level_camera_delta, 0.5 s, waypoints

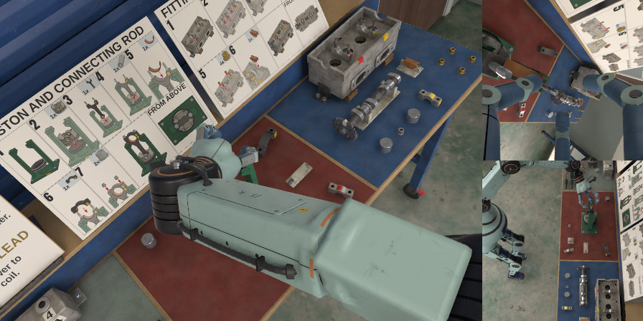R -128 585 406, 8 68 73, 55 -64 54, 52, tips 0 -34 147, 30 17 147, -29 17 147. Base. Camera 863, -14 83 54, 99 17 0

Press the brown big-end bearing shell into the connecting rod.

R512513512480499520501t500499499i500501499m500500499 B500500500
